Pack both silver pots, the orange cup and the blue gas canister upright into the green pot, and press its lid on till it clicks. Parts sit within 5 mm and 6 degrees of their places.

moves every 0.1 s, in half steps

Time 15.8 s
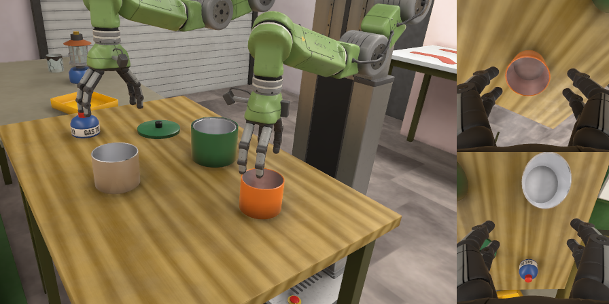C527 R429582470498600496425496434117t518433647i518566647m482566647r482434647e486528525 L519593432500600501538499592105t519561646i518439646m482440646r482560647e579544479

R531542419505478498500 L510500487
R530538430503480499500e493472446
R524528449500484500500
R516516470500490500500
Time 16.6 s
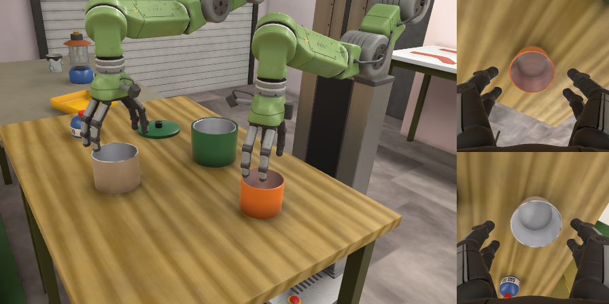C527 R436591452500600500437500422117t518433647i518566647m482566647r482434647e485522512 L520593430500600500538500592105t519561646i518439646m482439647r482561647e579544479

hold
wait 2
R500498504
hold
hold
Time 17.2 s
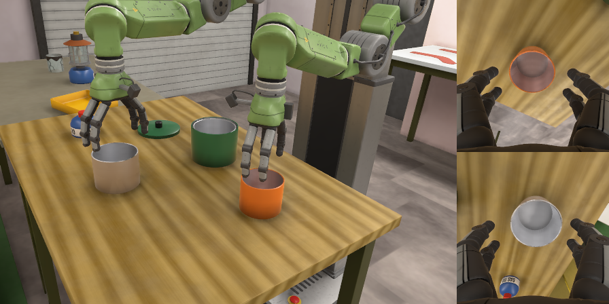C527 R436591452500600500437500422117t518433647i518566647m482566647r482434647e485522512 L520593430500600500538500592105t519561646i518439646m482439647r482561647e579544478

hold
R500508500
R497520498
R495532497
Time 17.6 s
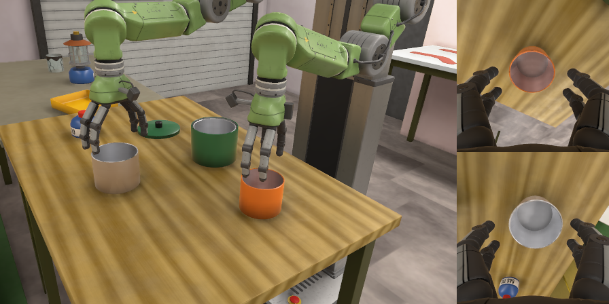C527 R436593452500600500437500422117t518433647i518566647m482566647r482434647e484522512 L520593430500600500538500592105t519561646i518439646m482439647r482561647e579544478

R494540499t500502500i500498500m500498500r500502500
R497536501t500508500i500492500m500492500r500508500
R499524502t500511500i500488500m500488500r500512500
R502510501t500510500i500489500m500489500r500511500
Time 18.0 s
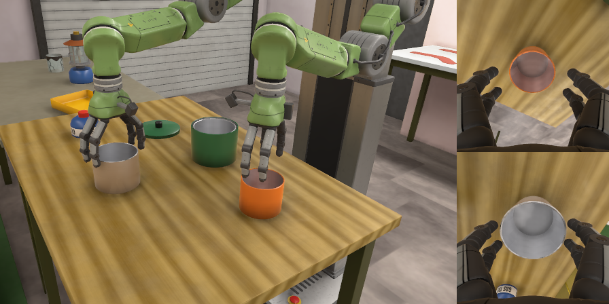C527 R434601451500600500437500422102t518440647i518559647m482559647r482441647e483521510 L520593430500600500538500592105t519561646i518439646m482439647r482561647e579544478

Rt500507500i500496500m500496500r500504500
Rt500498500i500497500m500498500r500503500
Rt500499501i500489501m500490501r500510501
Rt500505501i500482501m500482501r500517501
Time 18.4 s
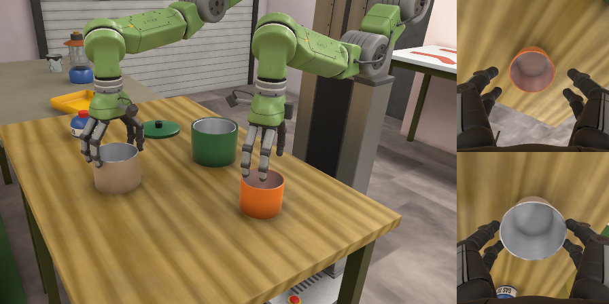C527 R435602451500600500437500422098t518442647i518556646m482556647r482443646e483522510 L520593430500600500538500592105t519561646i518439646m482439647r482561647e579544478

Rt500508502i500480501m500481501r500520501
Rt500508501i500482501
Rr500521501
Rr500520501
hold
Rr500521501
R503488504
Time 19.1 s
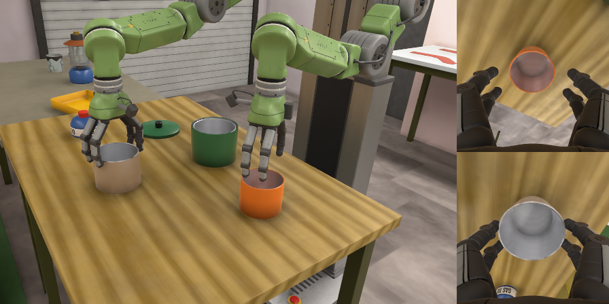C527 R435601451500600500437500422095t519443648i518554647m482554647r482443646e483522510 L520593430500600500538500592105t519561646i518439646m482439647r482561647e579544478

R504476505500498500500
R514458512500496500500e502496501 Le496518495
R531442522500494500500e528518527
R550434537500492500500e545534543 Le497506498
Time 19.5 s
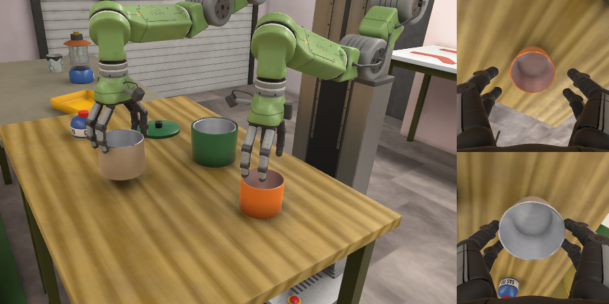C527 R439592455500600500440500420095t519443648i518554647m482554647r482443646e486524514 L519593430500600500538500592105t519561646i518439646m482439647r482561647e579546478

R566430546500492500500
R575432551500492500500
R577438554501490498500
R581450556503490499500
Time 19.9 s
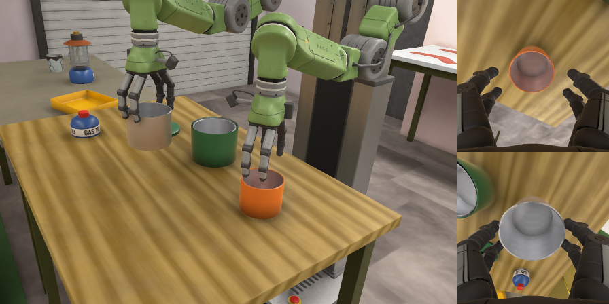C527 R455578466499600499446499416095t519443648i518554647m482554647r482443646e499530526 L520593430500600500538500592105t519561646i518439646m482439647r482561647e578546478

R584462558503490499500
R588476560504490497500
R591486562502492497500
R592494565501492498500
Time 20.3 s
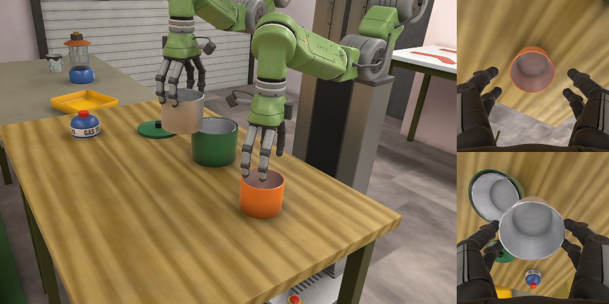C527 R474573479500600499451499413095t519443648i518554647m482554647r482443646e512532540 L520593430500600500538500592105t519561646i518439646m482439647r482561647e578546478

R589500563503490499500
R579502555503492499500
R564502545501494498500
R544502531501496498500
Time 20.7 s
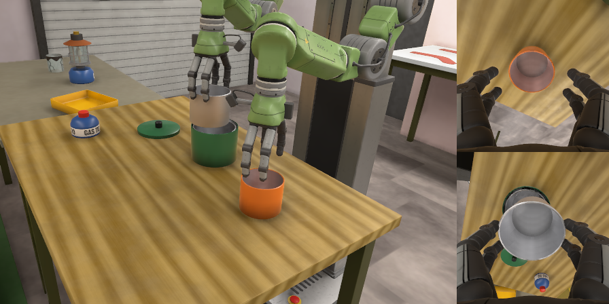C527 R490573490499600499456499410095t519443648i518554647m482554647r482443646e522535555 L520593430500600500538500592105t519561646i518439646m482439647r482561647e578546478

R528502520
R513500510503498499500
hold
R502498501501500498500
